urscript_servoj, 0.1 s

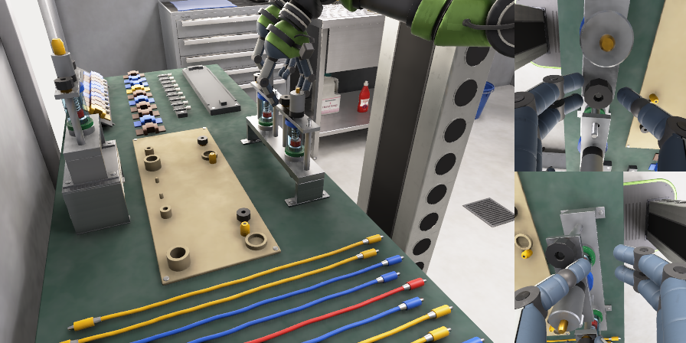R joints -48 -41 135 -32 -68 -126, 235 -129 186, 1 0 -100, -100 1 -1, 22, tips 0 -18 144, 12 21 147, -12 22 146. L joints -58 -22 125 -33 -80 -123, 275 20 182, 0 0 -100, 100 -1 0, 33, tips 0 26 145, 12 -24 147, -12 -24 146. Torso joints 813. Base. Camera 605 718 478, -30 -79 -53, -93 36 -2
servoj([-0.8411, -0.7214, 2.3622, -0.5529, -1.1904, -2.2006]) # right
rq_move(210) # right
set_thumb([0.000, -0.018, 0.144]) # right
set_index([0.012, 0.021, 0.147]) # right
set_middle([-0.012, 0.022, 0.146]) # right
servoj([-1.0138, -0.3885, 2.1761, -0.5818, -1.3948, -2.1531]) # left
rq_move(188) # left
set_thumb([0.000, 0.026, 0.145]) # left
set_index([0.012, -0.024, 0.147]) # left
set_middle([-0.012, -0.024, 0.146]) # left
set_torso([0.813])
set_base([0.000, 0.000, 0.0000])

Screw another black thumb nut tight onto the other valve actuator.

servoj([-0.7451, -0.6688, 2.3415, -0.5016, -1.1707, -2.3089]) # right
rq_move(198) # right
set_thumb([0.000, -0.024, 0.145]) # right
set_middle([-0.012, 0.021, 0.146]) # right
servoj([-1.0139, -0.3872, 2.1753, -0.5815, -1.3956, -2.1534]) # left
set_thumb([0.000, 0.026, 0.146]) # left
set_middle([-0.012, -0.025, 0.146]) # left
set_base([0.000, 0.000, -0.0001])
